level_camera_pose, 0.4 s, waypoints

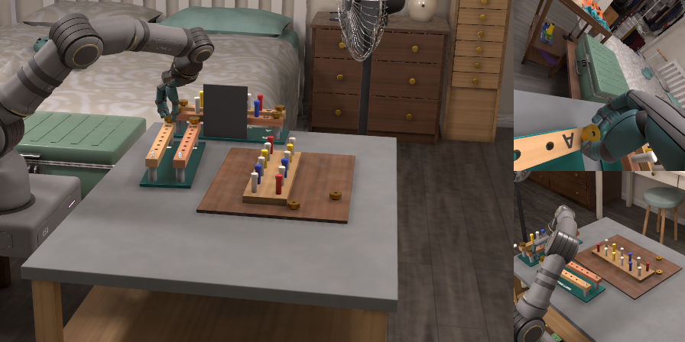R -199 580 1975, 1 100 1, -61 0 79, 27, tips 12 19 105, 18 59 105, 3 59 105. Base. Camera 662, 1 34 94, 100 -2 0
R450645744501600501439500579027t500500500i500500500m500500500 B500500500

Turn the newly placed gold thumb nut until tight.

R451645744501600501401501516028
